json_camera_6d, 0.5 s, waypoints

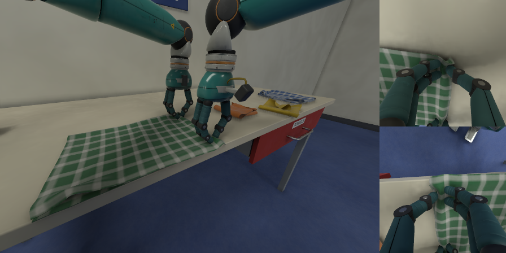R 54 20 320, -4 90 42, -85 19 -49, 10, tips 0 -17 146, 12 11 147, -12 9 147. L -40 -47 460, -6 91 41, 85 -17 49, 8, tips 0 14 145, 12 -12 146, -12 -9 147. Base. Head 0 26. Camera 976, 0 -90 -44
{"right": {"position": [0.054, 0.020, 0.320], "rotation": [0.524, 0.381, -0.761, -0.850, 0.191, -0.490], "gripper": 0.010, "thumb": [0.000, -0.017, 0.146], "index": [0.012, 0.011, 0.147], "middle": [-0.012, 0.009, 0.147]}, "left": {"position": [-0.040, -0.047, 0.460], "rotation": [-0.518, -0.378, 0.767, 0.854, -0.169, 0.492], "gripper": 0.008, "thumb": [0.000, 0.014, 0.145], "index": [0.012, -0.012, 0.146], "middle": [-0.012, -0.009, 0.147]}, "base": [0.000, 0.000, 0.000], "head": [0.000, 0.451]}

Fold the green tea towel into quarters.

{"right": {"position": [0.051, 0.025, 0.319], "rotation": [0.526, 0.378, -0.762, -0.849, 0.185, -0.495], "gripper": 0.000, "thumb": [0.000, -0.014, 0.145], "index": [0.012, 0.002, 0.147], "middle": [-0.012, 0.002, 0.146]}, "left": {"position": [-0.044, -0.045, 0.460], "rotation": [-0.518, -0.377, 0.768, 0.853, -0.166, 0.494], "gripper": 0.000, "thumb": [0.000, 0.009, 0.146], "index": [0.012, -0.003, 0.147], "middle": [-0.012, -0.001, 0.147]}, "base": [0.000, 0.000, 0.000], "head": [0.000, 0.451]}
